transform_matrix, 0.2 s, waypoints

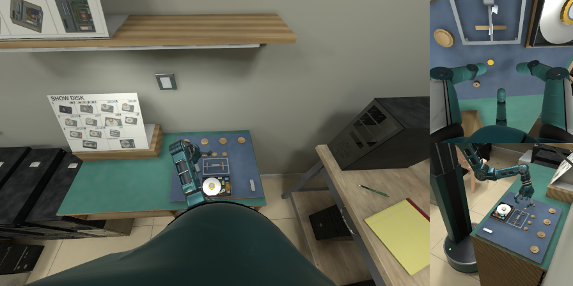R 473 175 920, -8 3 -100, -93 35 9, 60, tips 0 -38 145, 33 19 146, -33 19 146. Base. Head 7 54. Camera 103 9 1673, 58 7 -81, 12 -99 0
matrix: -0.355 -0.931 -0.081 0.473 -0.935 0.354 0.033 0.175 -0.002 0.088 -0.996 0.920; gripper: 0.060; thumb: 0.000 -0.038 0.145; index: 0.033 0.019 0.146; middle: -0.033 0.019 0.146
base: 0.000 0.000 0.000
head: 0.122 0.943

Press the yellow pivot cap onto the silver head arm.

matrix: -0.355 -0.935 -0.017 0.488 -0.935 0.355 0.006 0.170 0.001 0.018 -1.000 0.909; gripper: 0.040; thumb: 0.000 -0.027 0.136; index: 0.023 0.013 0.137; middle: -0.023 0.013 0.137
